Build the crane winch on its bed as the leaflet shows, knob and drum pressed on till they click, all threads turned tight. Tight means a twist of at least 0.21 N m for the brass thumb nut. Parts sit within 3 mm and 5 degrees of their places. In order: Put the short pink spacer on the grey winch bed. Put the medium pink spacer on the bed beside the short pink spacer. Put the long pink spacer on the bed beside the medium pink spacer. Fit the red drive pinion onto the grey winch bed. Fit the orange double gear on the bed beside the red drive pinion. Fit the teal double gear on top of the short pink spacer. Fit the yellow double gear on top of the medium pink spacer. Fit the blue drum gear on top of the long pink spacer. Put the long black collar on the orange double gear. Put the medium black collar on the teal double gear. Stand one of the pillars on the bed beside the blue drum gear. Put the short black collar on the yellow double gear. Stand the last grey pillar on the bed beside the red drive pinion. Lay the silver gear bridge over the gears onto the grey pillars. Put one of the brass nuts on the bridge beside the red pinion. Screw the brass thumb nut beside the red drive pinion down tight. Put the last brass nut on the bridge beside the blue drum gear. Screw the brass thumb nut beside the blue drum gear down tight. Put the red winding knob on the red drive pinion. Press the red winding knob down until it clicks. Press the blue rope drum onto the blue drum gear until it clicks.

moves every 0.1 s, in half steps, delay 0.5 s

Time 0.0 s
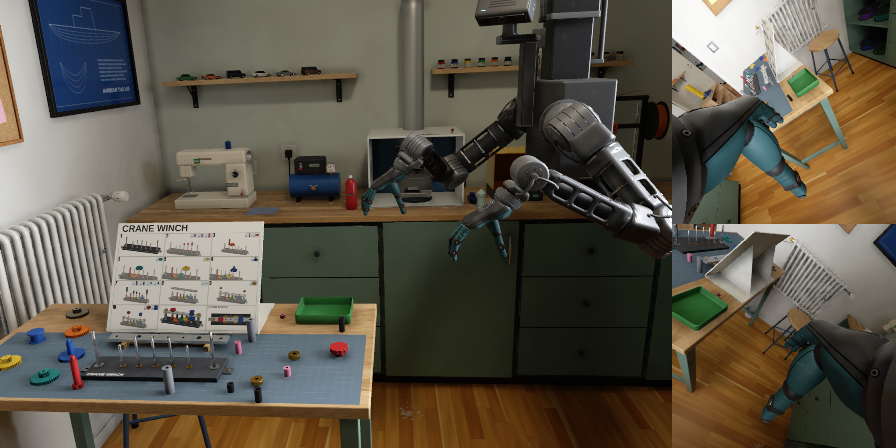C516 R535606658500600500400500509096t515488623i521606624m504606625r487607622e601592730 L581607554499600500600501491096t515512623i521394624m504394625r487393622e686597548

hold
R500496500 L500496500
R500486500e500486500 L500486500e500486500
R500472500e500470500 L500472500e501470501
R500458500e500458500 L500460500e500458500
R500450500e499456499 L500452500e497456497
R500446500e497454497 L500448500e496456496
R500454500e499456499 L500452500e497458497
R500460500e500458500 L500458500e500460500
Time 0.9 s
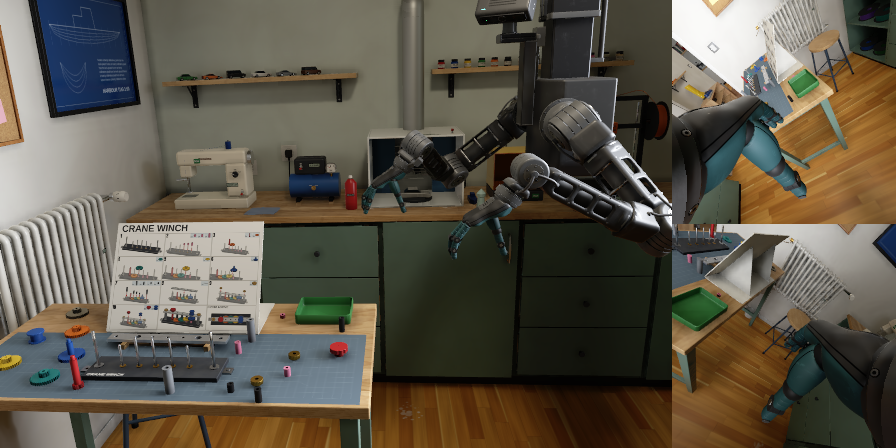C516 R535602658500600500400500509096t515488623i521606624m504606625r487607622e601589730 L581603554499600500600501491096t515512623i521394624m504394625r487393622e686594548

R500460500e500458500 L500460500e500460500
R500460500e500458500 L500460500e500460500
R500460500e500460500 L500460500e500460500
R500460500e500460500 L500460500e500460500
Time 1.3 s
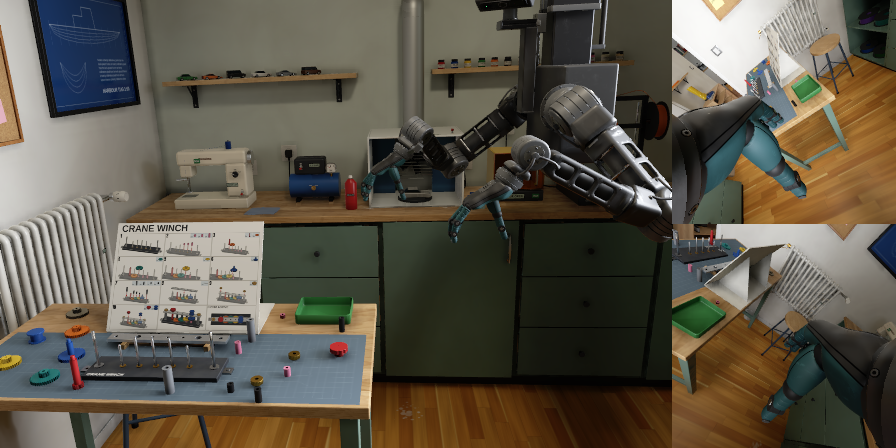C516 R535592658500600500400500509096t515488623i521606624m504606625r487607622e600579730 L581593554499600500600501491096t515512623i521394624m504394625r487393622e686584547

R500460500e500460500 L500460500e500460500
R500460500e500460500 L500460500e500460500
R500462500e500460500 L500462500e501460501
R500468500e504462502 L500468500e504460504
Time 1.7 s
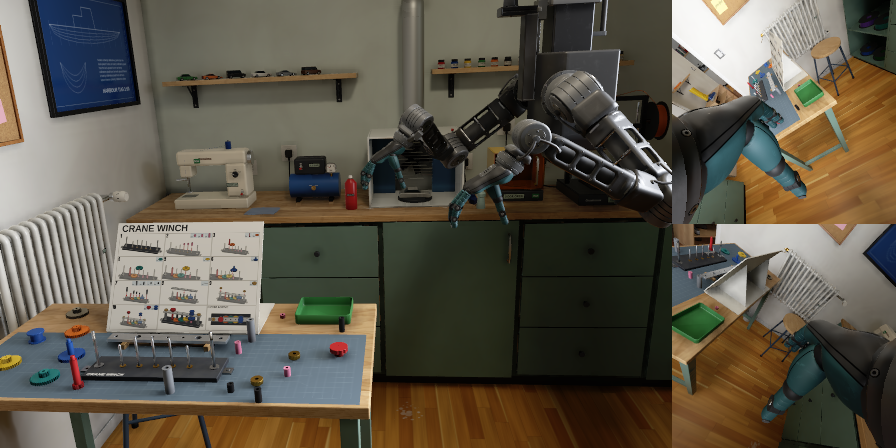C516 R535582658500600500400500509096t515488623i521606624m504606625r487607622e600571730 L581583554499600500600501491096t515512623i521394624m504394625r487393622e686576547

R500480500e504472502 L500480500e505468506
hold
hold
hold
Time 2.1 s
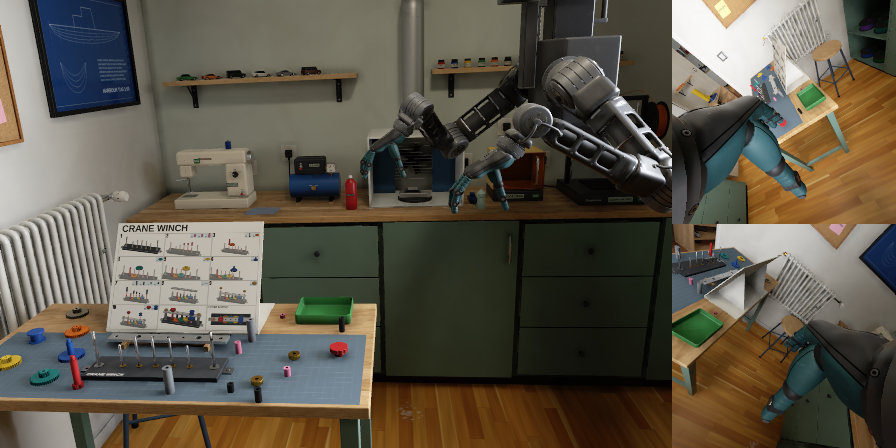C516 R535574658500600500400500509096t515488623i521606624m504606625r487607622e600562730 L581576554499600500600501491096t515512623i521394624m504394625r487393622e686567547

hold
hold
B500500501
B502500505
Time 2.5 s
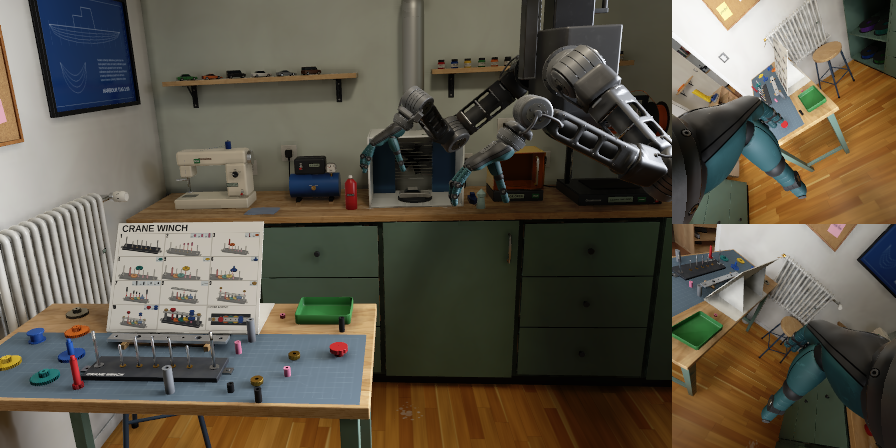C516 R535572658500600500400500509096t515488623i521606624m504606625r487607622e601558730 L581573554499600500600501491096t515512623i521394624m504394625r487393622e686563548

B505500511
B509500519
B512500526
B515499532
B519498538
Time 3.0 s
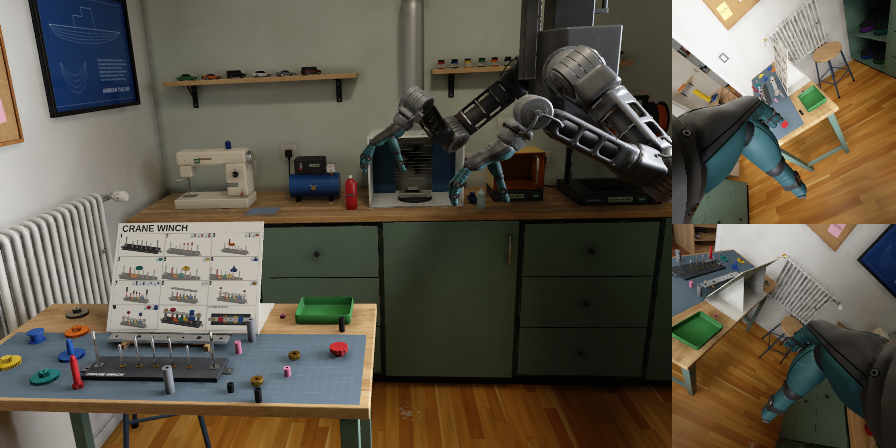C516 R535572657500600500400500509096t515488623i521606624m504606625r487607622e600558730 L581573553499600500600501491096t515512623i521394624m504394625r487393622e687563548

R499500501 B522498544
B526498551
B529496556
B532493561
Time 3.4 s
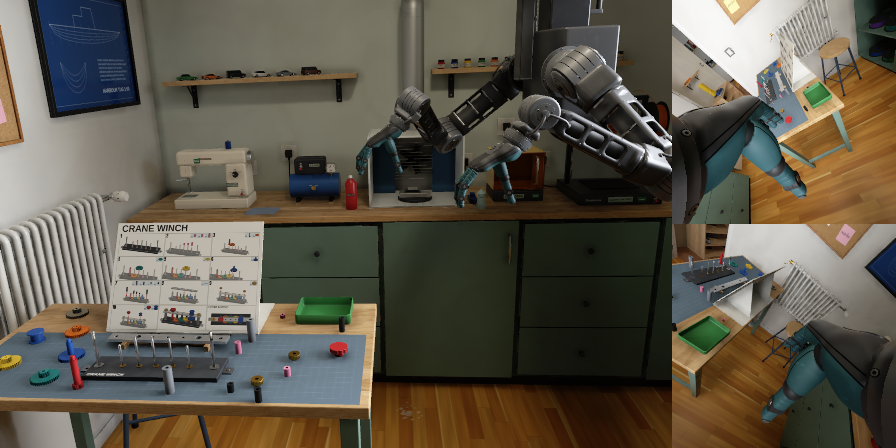C516 R530572648500600500400500501096t515488623i521606624m504606625r487607622e590558725 L584573548499600500600501499096t515512623i521394624m504394625r487393622e690563551

B535491566
B538489570
B541486574
B543483577
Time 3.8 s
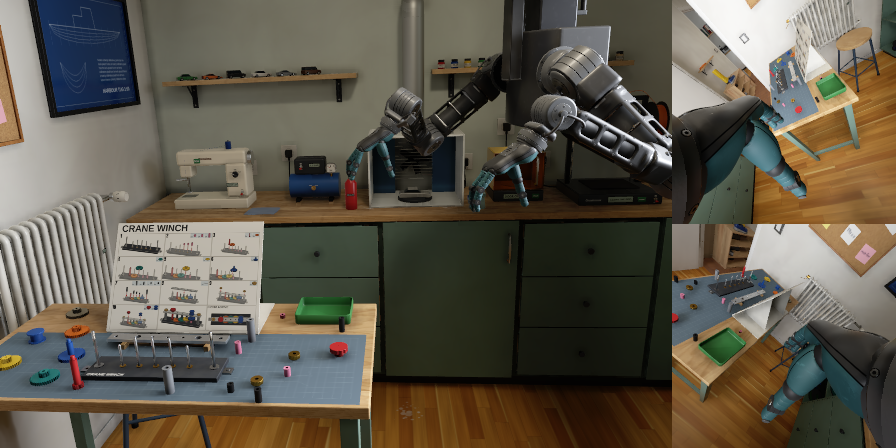C516 R521572627500600500401500484096t515488623i521606624m504606625r487607622e570558715 L591573537499600500599501516096t515512623i521394624m504394625r487393622e694563557

B544479580
B544476582
B544472584
B543469585
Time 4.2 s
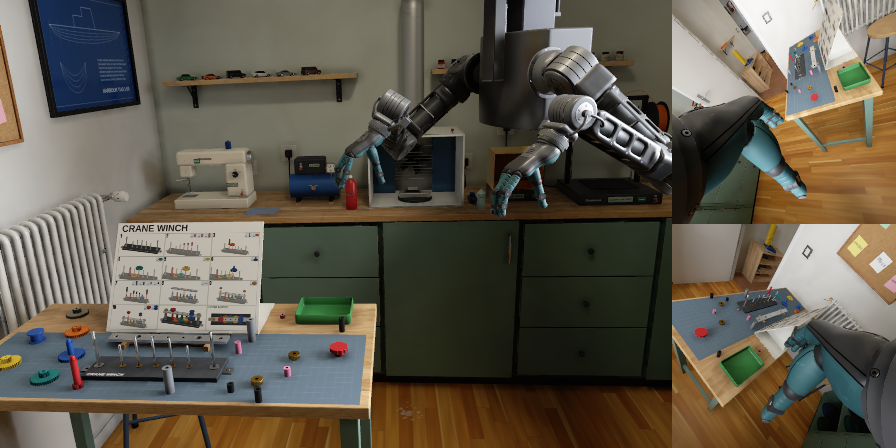C516 R513572602500600500407500464096t515488623i521606624m504606625r487607622e543558699 L601573530499600500593501536096t515512623i521394624m504394625r487393622e697563570

B542466586
B539463586
B536461585
B534460583
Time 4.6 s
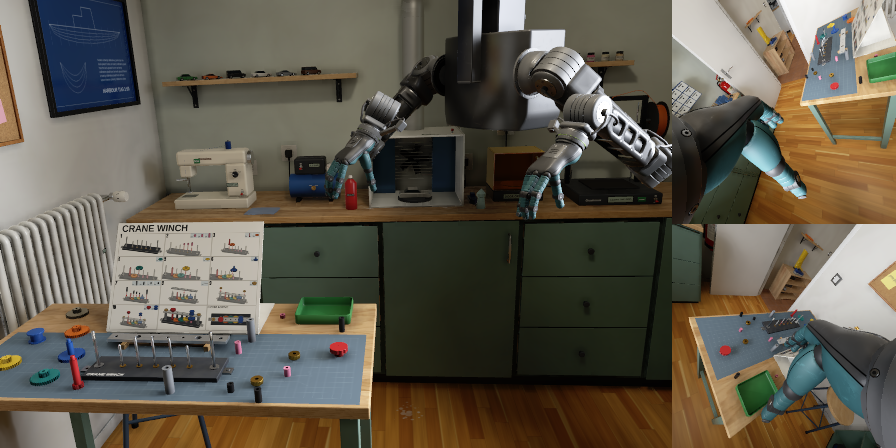C516 R509572577500600500419500442096t515488623i521606624m504606625r487607622e515558678 L612573528499600499581501558096t515512623i521394624m504394625r487393622e696563590

B530459582
B525459580
B522460577
B519461574
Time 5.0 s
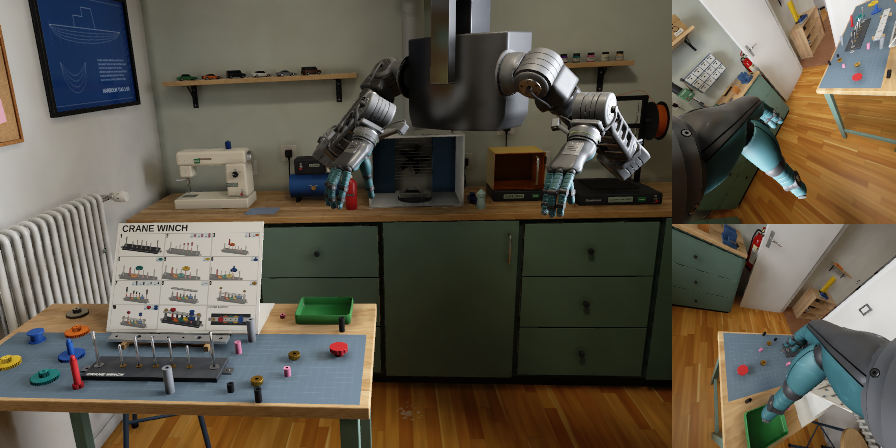C516 R510572559500600500434500425096t515488623i521606624m504606625r487607622e491558655 L621573534499600499566501575096t515512623i521394624m504394625r487393622e688563616

B515463570
B511465566
B509468561
B507472556
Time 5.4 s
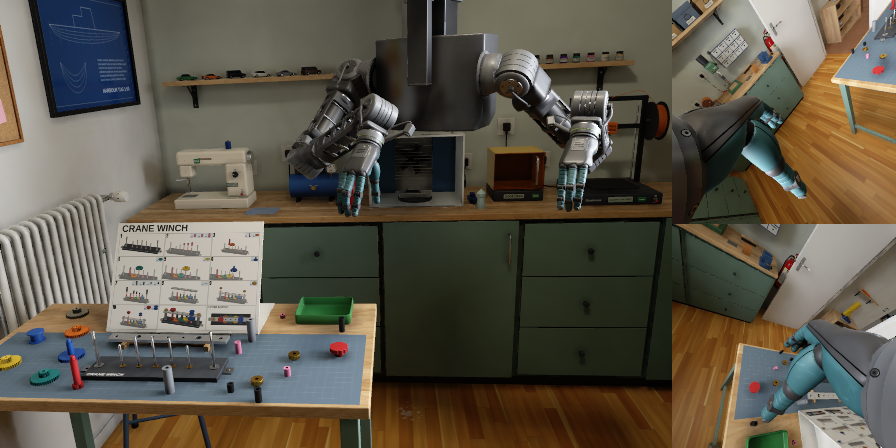C516 R517572545500600500453500412096t515488623i521606624m504606625r487607622e476558634 L631573548500600499547501589096t515512623i521394624m504394625r487393622e676563643

B505475551
B503478545
B502481539
B501485532
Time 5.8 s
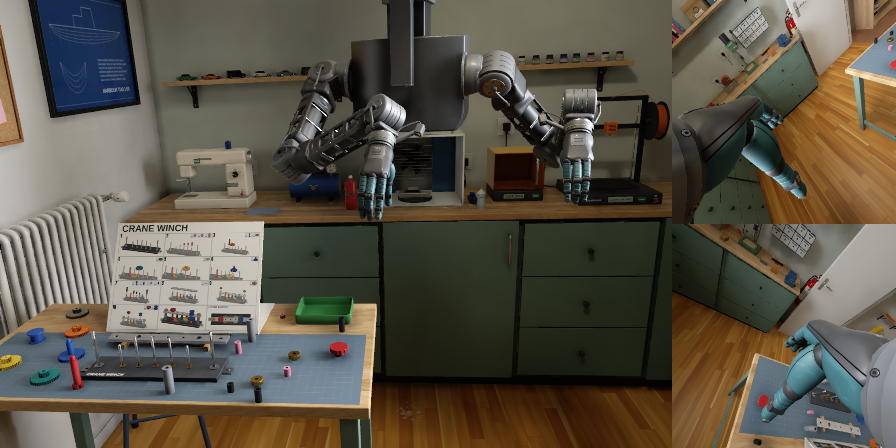C516 R527572538500600500474500403096t515488623i521606624m504606625r487607622e468558617 L637573566500600499526501597096t515512623i521394624m504394625r487393622e662563667

B500489526
B500492519
B500494512
hold
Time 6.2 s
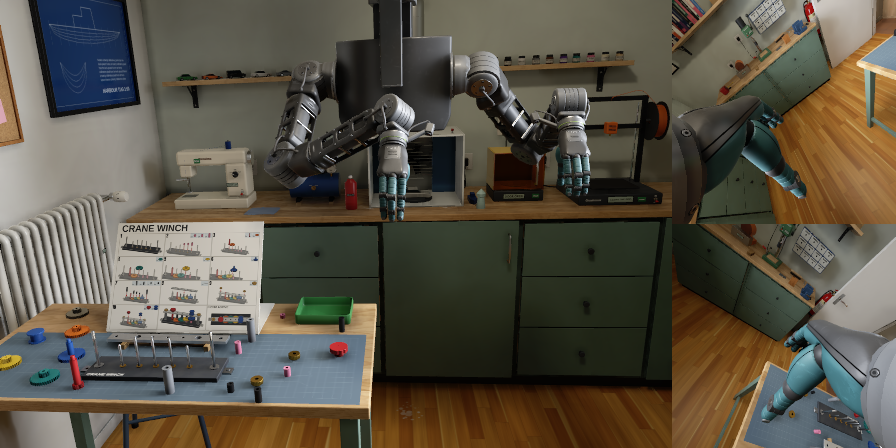C516 R535572537500600500487500401096t515488623i521606624m504606625r487607622e466558607 L641573579500600499513501599096t515512623i521394624m504394625r487393622e652563683

hold
hold
hold
hold
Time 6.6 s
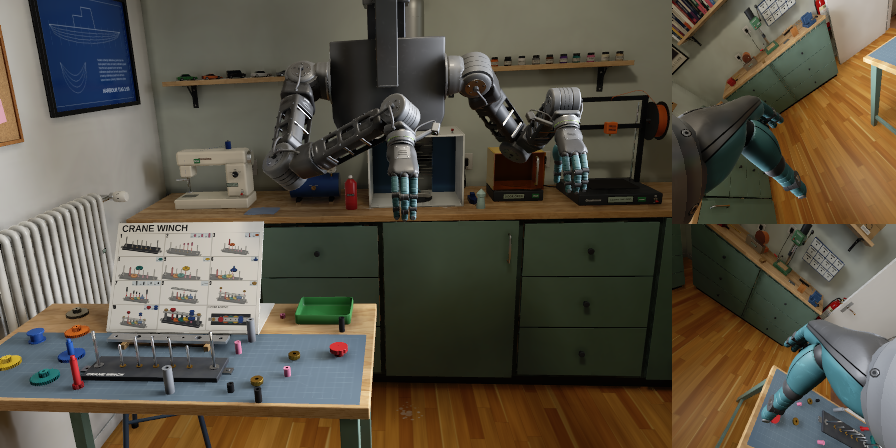C516 R539572537500600500492500400096t515488623i521606624m504606625r487607622e466558603 L642573584500600499508501600096t515512623i521394624m504394625r487393622e647563690

hold
Ri501500500r500494501
Ri502500500m501500500r500467498
Rm502500500r502439474
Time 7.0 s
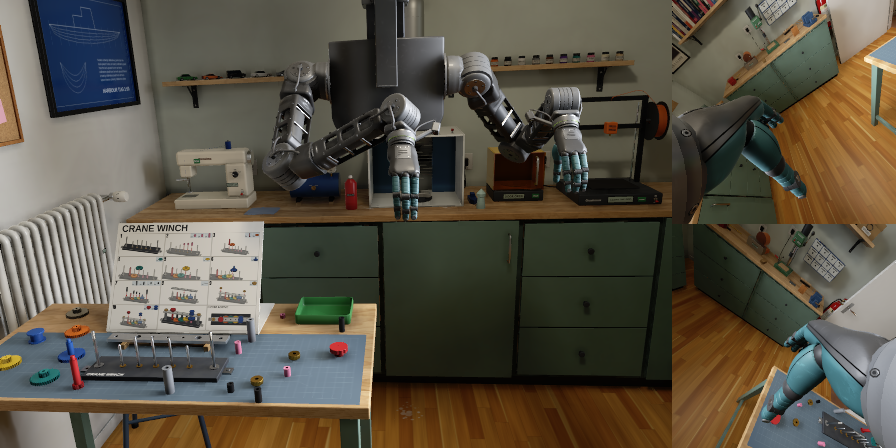C516 R539572537500600500492500400096t515488623i521606624m504606625r487607622e466558603 L642573584500600499508501600096t515512623i521394624m504394625r487393622e647563690

Ri502500500m502500500r502446453
Rr504473451
Rr501494475
Rr500499492
Rr500500495
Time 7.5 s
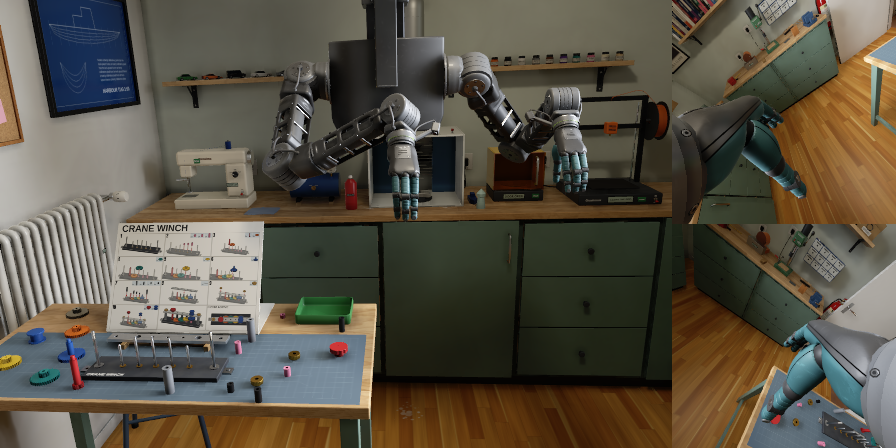C516 R539572537500600500492500400096t515488623i523605624m505606625r487582622e466558603 L642573584500600499508501600096t515512623i521394624m504394625r487393622e647563690

R494504505500502500500t500510501i500486501m500489500
R478510517500508500500t500512501i500485501m500488500e472496501
R457520530501512501500t500514501i500488500m500488500e450498510
R440530541501514501500t500512500i500489500m500488500e442512528
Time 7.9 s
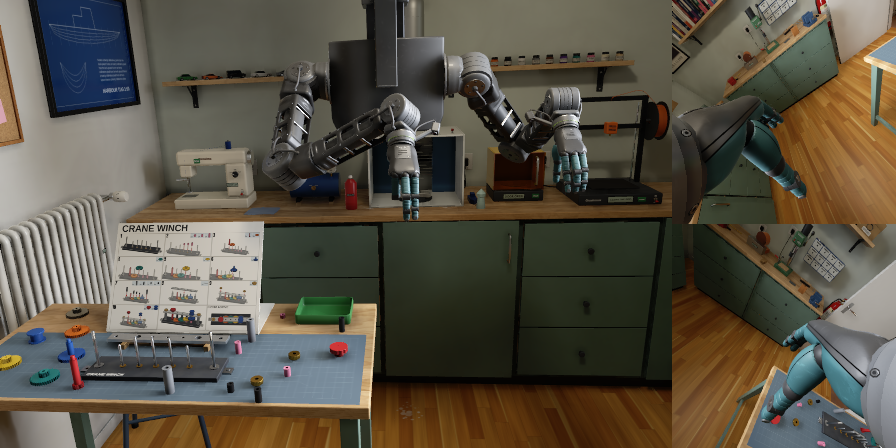C516 R539572537500600500492500400096t515488623i524605624m506606625r490540570e466558603 L642573584500600499508501600096t515512623i521394624m504394625r487393622e647563690

R432536550500512500500t500512500i500488500m500488500e438524545
R427540557500512500500t500512500i500488500m500488500e433526554
R423542558500514500500t500511500i500488500m500488500e430522560
R423544558501514501500t500510500i500495500m500488500e430516563
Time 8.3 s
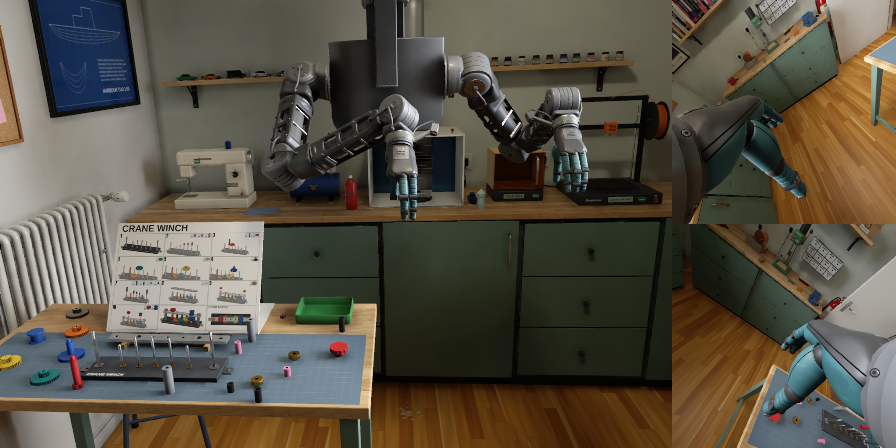C516 R536573540500600500488500401080t515498624i524591626m506596625r490540566e460558604 L642573584500600499508501600096t515512623i521394624m504394625r487393622e647563690

R426546558501514501500t500509500i500494500m500495500
R427548557500514500500t500503500m500495500
R427550557501512499500t500503500
R429552558501512501500t500503499i500498499m500497499
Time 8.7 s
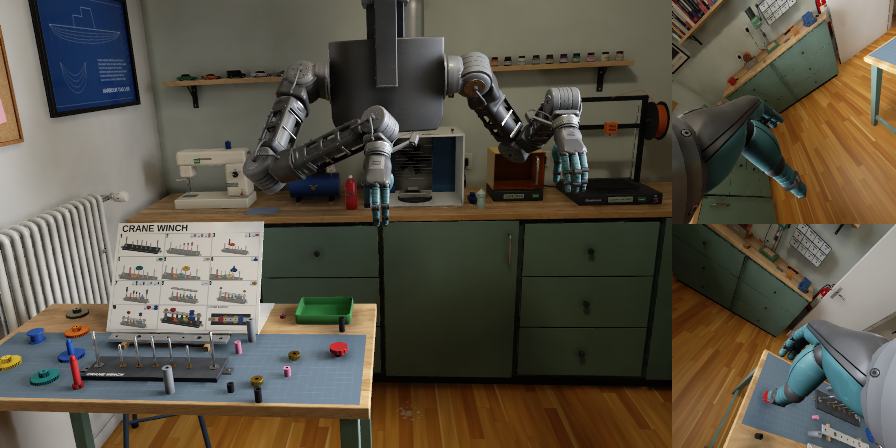C516 R518582552500600499477500403047t515515625i524575626m506579625r490540566e446563615 L642573584500600499508501600096t515512623i521394624m504394625r487393622e647563690

R432554559501514501500t501511498i499494499m500495499r500500498
R433558557500514500500t500503500i500499500m500498500r501500500
R433560554500512500500t500498501i500502501m500501501r500500501
R435564553500512500500
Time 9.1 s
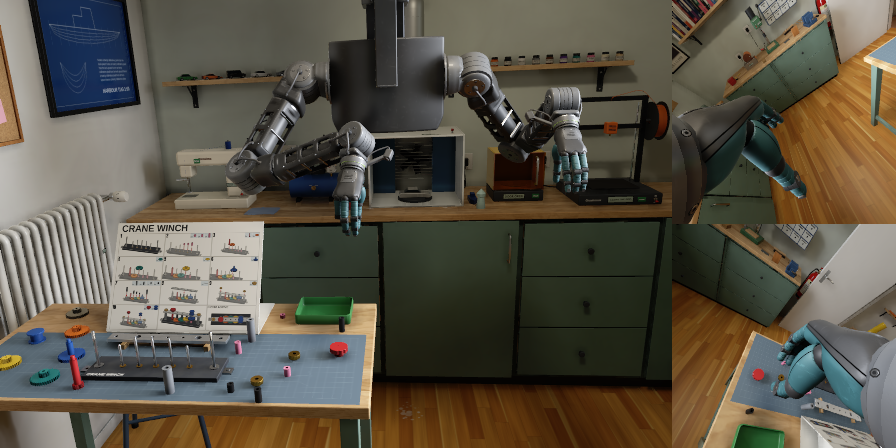C516 R503593564501600500467500405033t515522625i524570626m506570625r490540566e431565631 L642573584500600499508501600096t515512623i521394624m504394625r487393622e647563690

R438568550500514500500
R441572548501514501500
R444576542501510501500
R446582535500506500500
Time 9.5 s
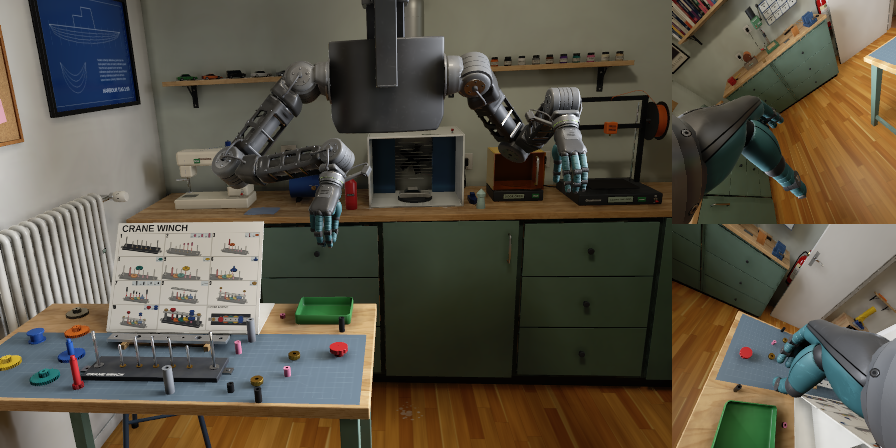C516 R489603575500600500459500409024t515528624i524567625m506567625r490540565e419562647 L642573584500600499508501600096t515512623i521394624m504394625r487393622e647563690

R449588530
R453592523
R459588518
R462576515
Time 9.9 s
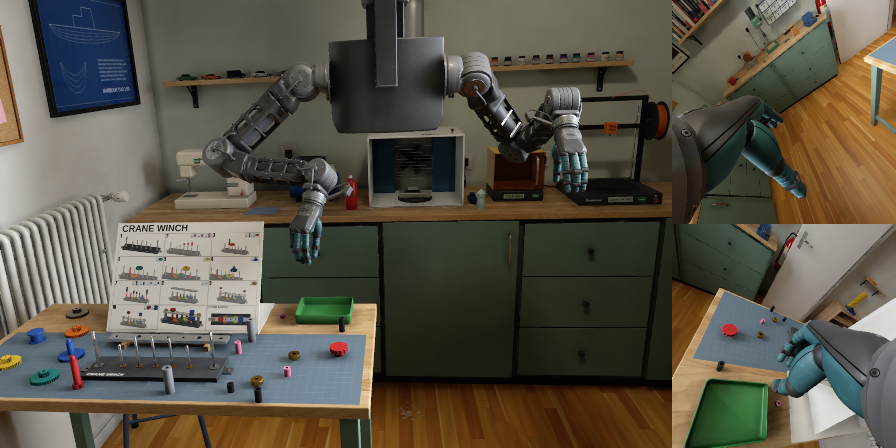C516 R476618586500600500451500413030t515525625i524569626m506569626r490540566e412556659 L642573584500600499508501600096t515512623i521394624m504394625r487393622e647563690

R470558511
R478542509
R487524504
R496510501
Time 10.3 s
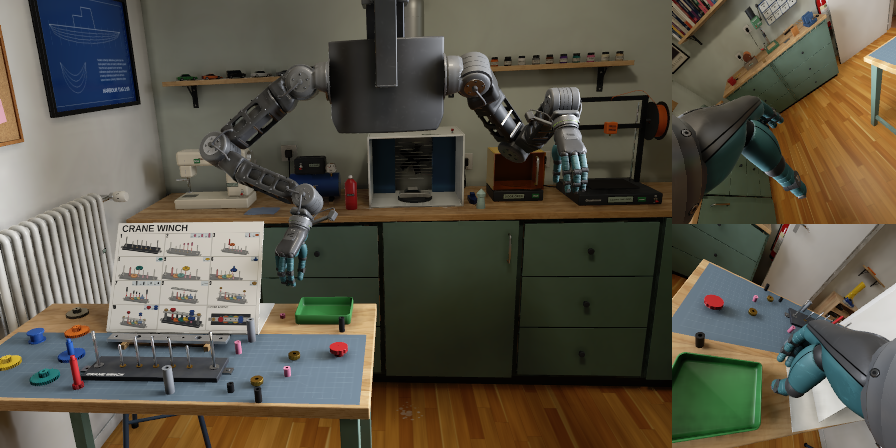C516 R466638591500600500449500414030t515525625i524569626m506569626r490540566e411555665 L642573584500600499508501600096t515512623i521394624m504394625r487393622e647563690

hold
R500500500
hold
R497506497e499498493
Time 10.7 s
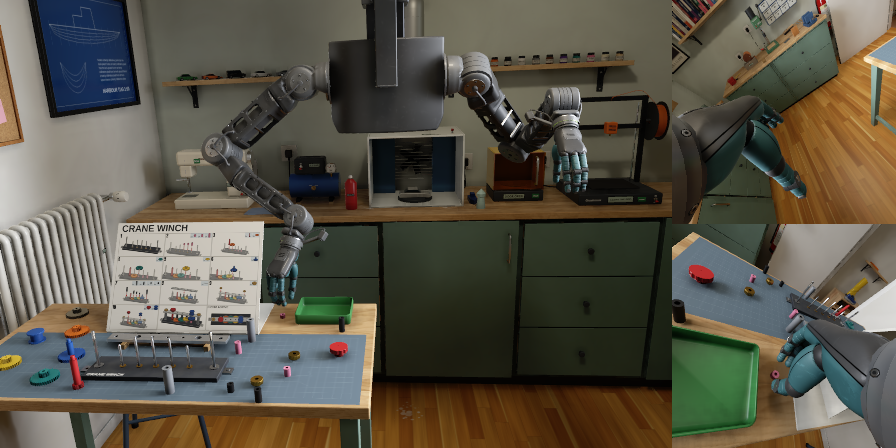C516 R460649593500600500449500414030t515525625i524569626m506569626r490540566e411556667 L642573584500600499508501600096t515512623i521394624m504394625r487393622e647563690

R493520493
R491530490
R492530494
R493524495
R496518498
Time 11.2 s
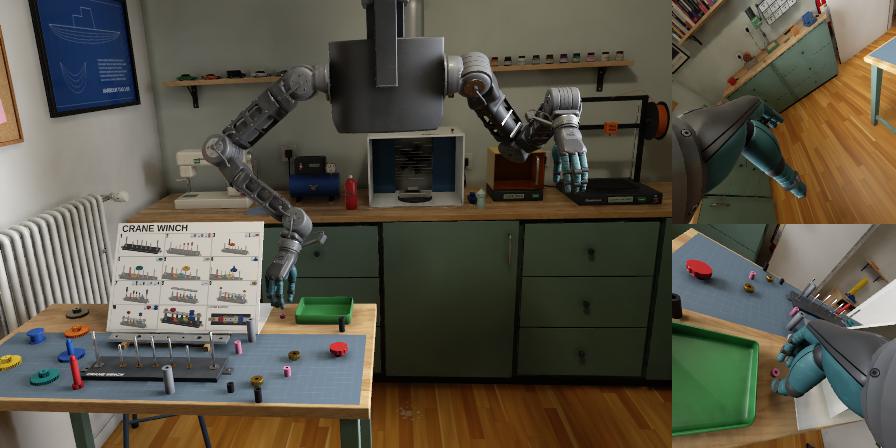C516 R459650593500600500449500414030t515525625i524569626m506569626r490540566e411556666 L642573584500600499508501600096t515512623i521394624m504394625r487393622e647563690

R499512499
hold
hold
hold
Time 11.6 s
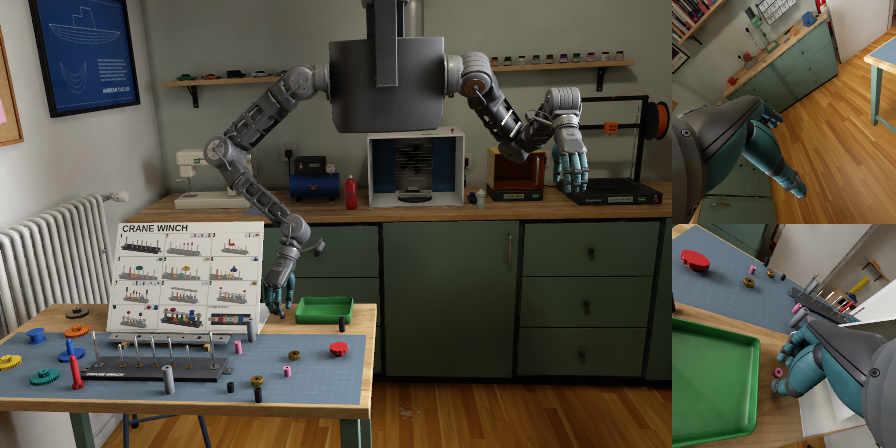C516 R458656592500600500449500414030t515525625i524569626m506569626r490540566e413558665 L642573584500600499508501600096t515512623i521394624m504394625r487393622e647563690

Rt500512500i500488500m500489500
Rt500506499i500496499m500497499
Rt501514497i499492498m500493498r500500497
Rt501518494i498491497m500491496
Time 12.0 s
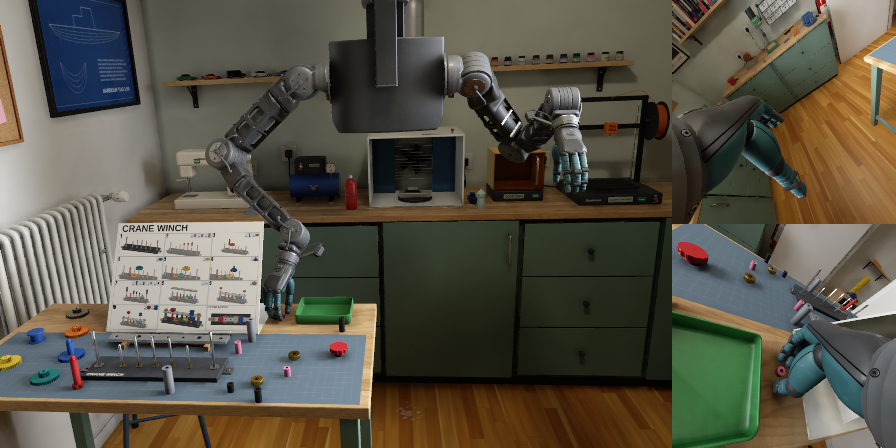C516 R458658591500600500449500414030t515524625i524569626m506569626r490540566e414559665 L642573584500600499508501600096t515512623i521394624m504394625r487393622e647563690

Rt501516495i499491498r500500497
Rt499495502i500502501m500502501r500500502
Rt500501500i500500499m500499500r500500501
Rt501508497i499497499m500496499r500501498
R501496501t502512495i499495498m500494498r500500497
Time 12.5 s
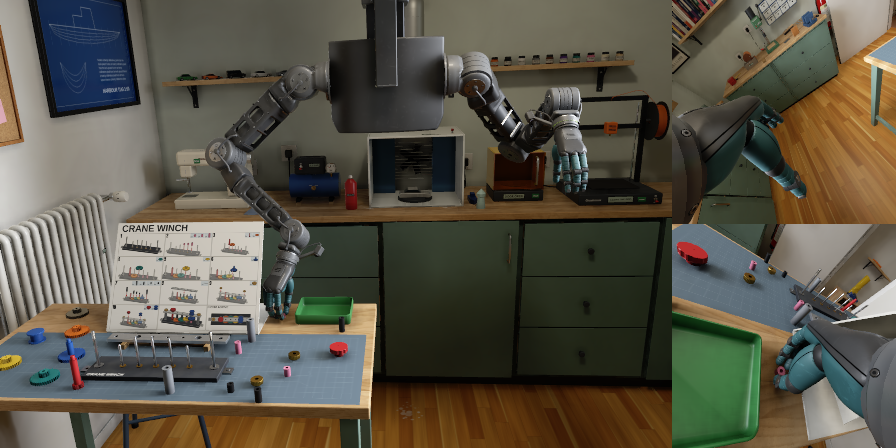C516 R458658592500600500449500414007t516538623i523560624m506561624r490540564e414559665 L642573584500600499508501600096t515512623i521394624m504394625r487393622e647563690

R503488503t501512495i499493498m500493497r500500497
R504476504t501511496r500500497
R509466508
R519452510r500501497
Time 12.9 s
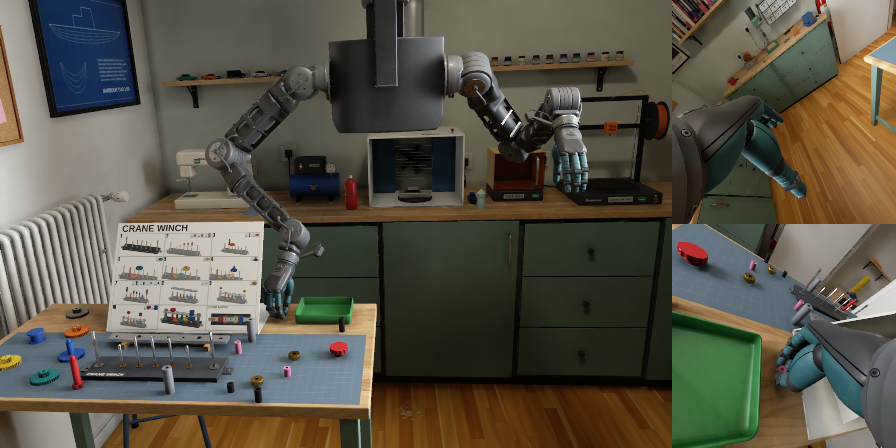C516 R458658591500600500449500414008t515537623i523560624m506561625r490540564e414559665 L642573584500600499508501600096t515512623i521394624m504394625r487393622e647563690

R534436505r500501497
R539426489
R537424464e499500474
R526430436t500511496r500501499e505506461
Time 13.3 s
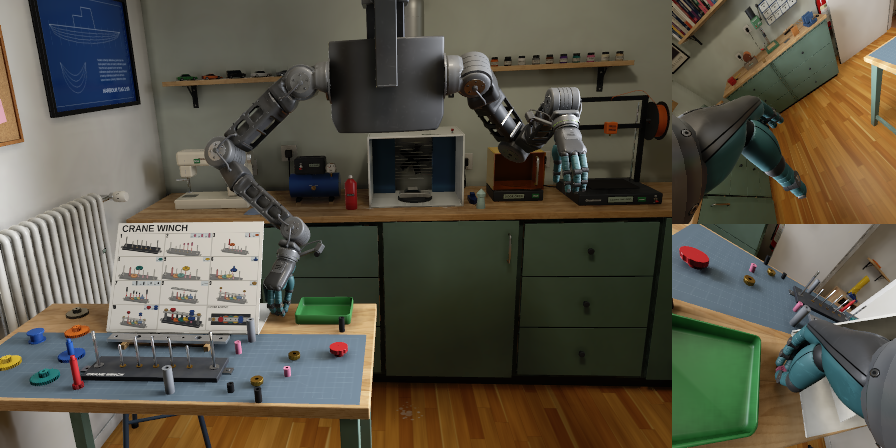C516 R458654592500600500449500414006t516539622i523559624m506560624r490541560e412557666 L642573584500600499508501600096t515512623i521394624m504394625r487393622e647563690

R510444416e510510454
R495458405
R483468400
R474474402
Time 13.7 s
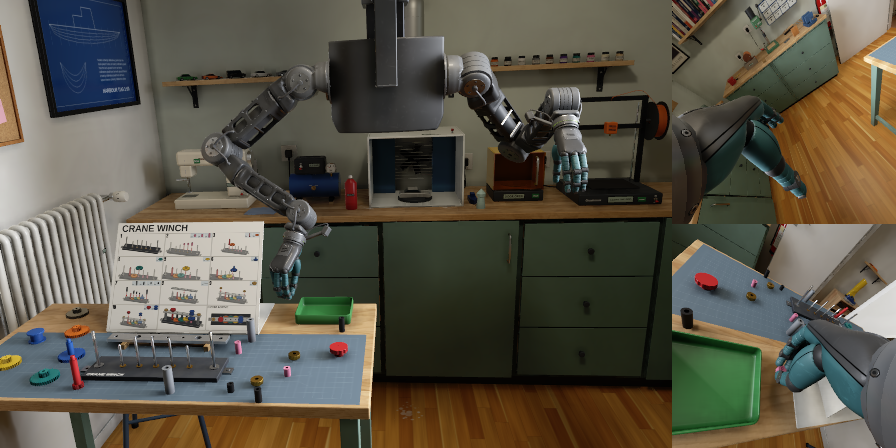C516 R465640592500600500449500414006t516539622i523559624m506560624r490542557e411555664 L642573584500600499508501600096t515512623i521394624m504394625r487393622e647563690

R470480406
R469484418
R474488435
R482494459e503494476
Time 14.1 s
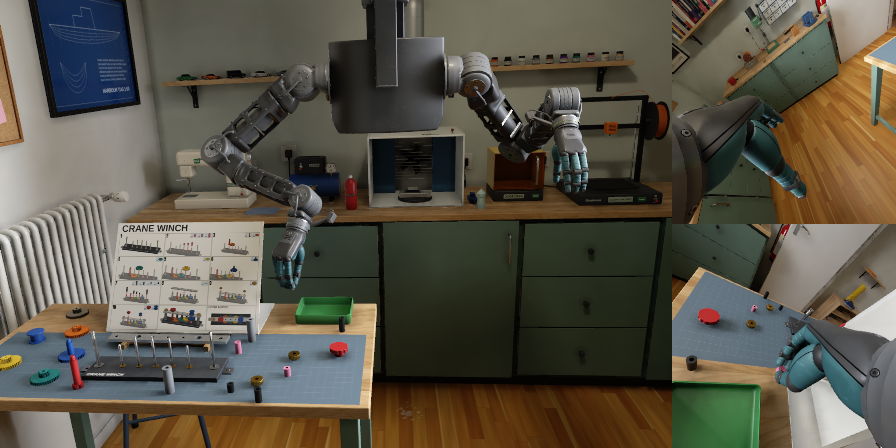C516 R466629574500600500449500414006t516539622i523559624m506560624r490543556e414557654 L642573584500600499508501600096t515512623i521394624m504394625r487393622e647563690

R492498483e499494487
hold
hold
R500500500
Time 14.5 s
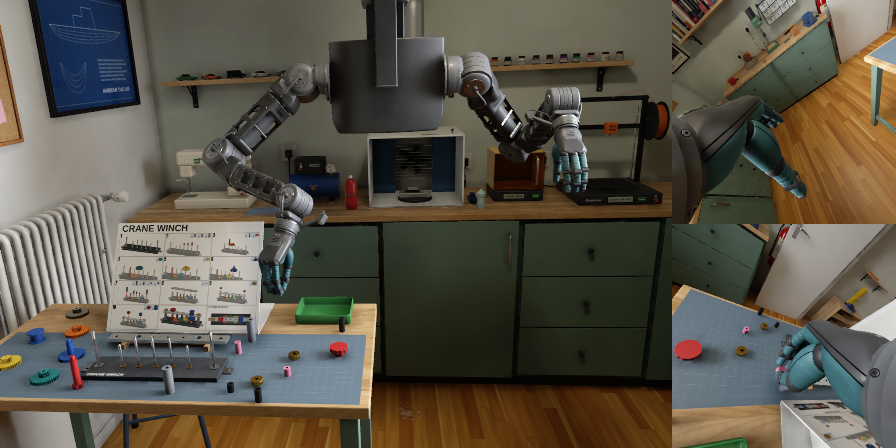C516 R460625553500600500449500414006t516539622i523559624m506560624r490543556e416558646 L642573584500600499508501600096t515512623i521394624m504394625r487393622e647563690

B500498501
B500493505
B500484512
B500474519
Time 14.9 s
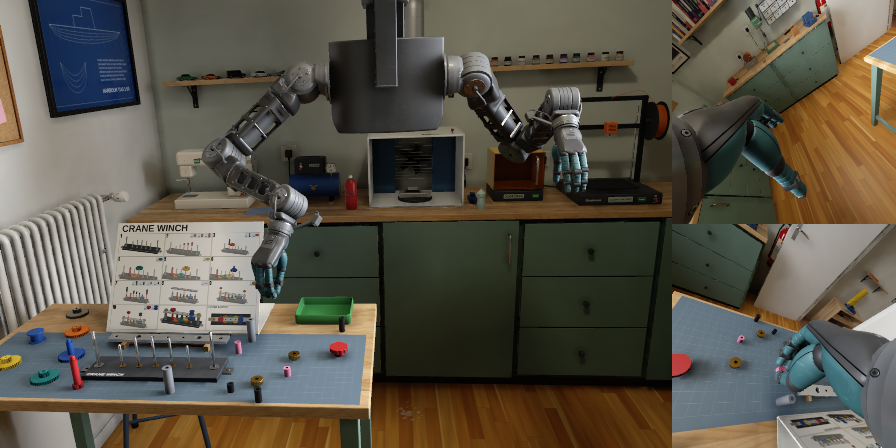C516 R459624551500600500449500414006t516539622i523559624m506560624r490543556e416558644 L642573584500600499508501600096t515512623i521394624m504394625r487393622e647563690

B499465525
B497457530
B496449535
B495443539
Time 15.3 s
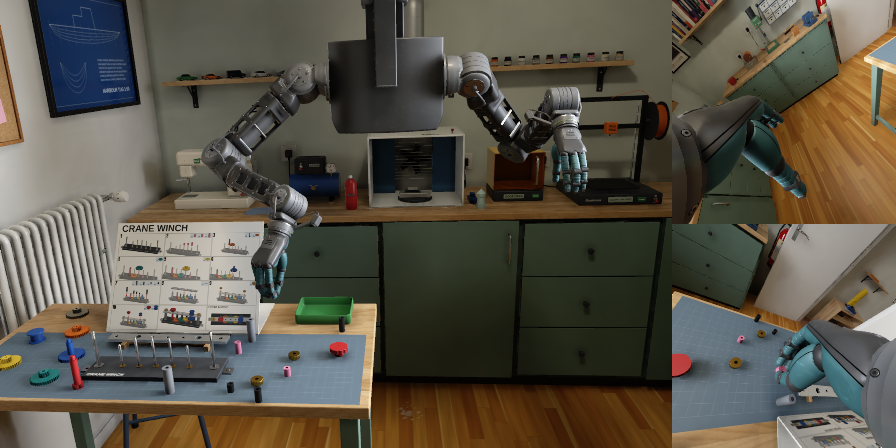C516 R458624550500600500451500413006t516539622i523559624m506560624r490543556e414558642 L641573586500600499507501600096t515512623i521394624m504394625r487393622e644563692

B493438543
B490435546
B487433548
B485432548
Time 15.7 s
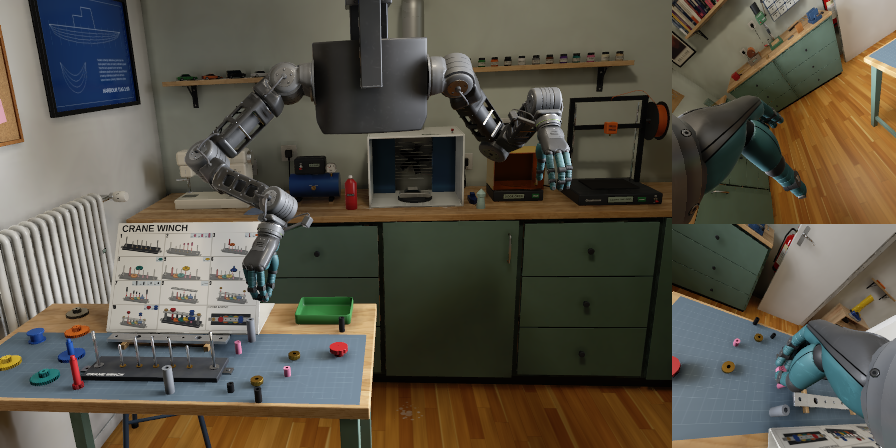C516 R452624546500600500457500410006t516539622i523559624m506560624r490543556e399558634 L632573596500600499499501600096t515512623i521394624m504394625r487393622e623563703

B483433548
B480435547
B479439546
B479443543
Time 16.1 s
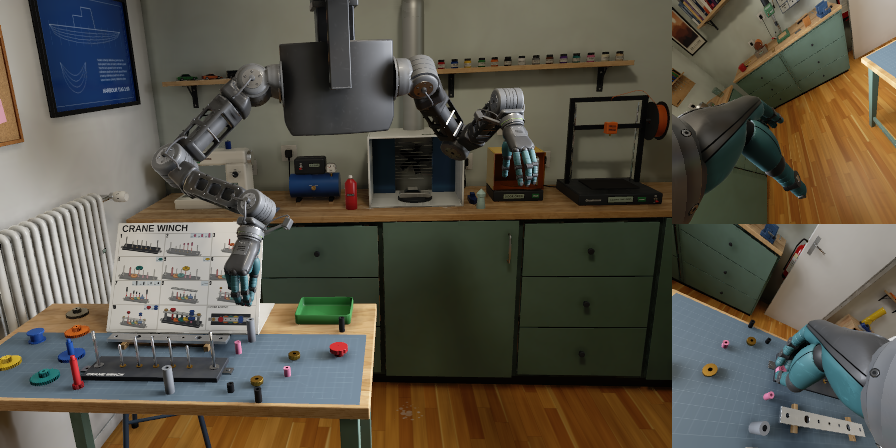C516 R442624541500600500469500405006t516539622i523559624m506560624r490543556e377558621 L614573614500600499486501599096t515512623i521394624m504394625r487393622e590563720

B479449539
B479456534
B482463529
B485471524
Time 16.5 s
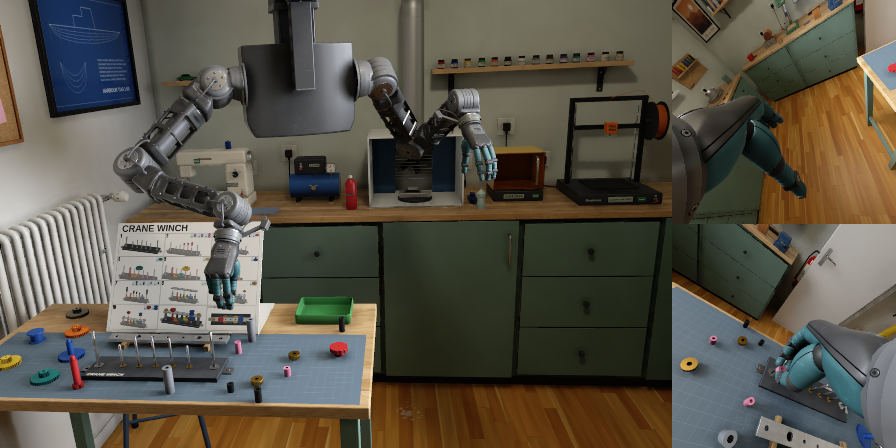C516 R431624538500600500485500401006t516539622i523559624m506560624r490543556e357558609 L589573637500600499471501596096t515512623i521394624m504394625r487393622e554563737

B488479517
B493487511
hold
hold
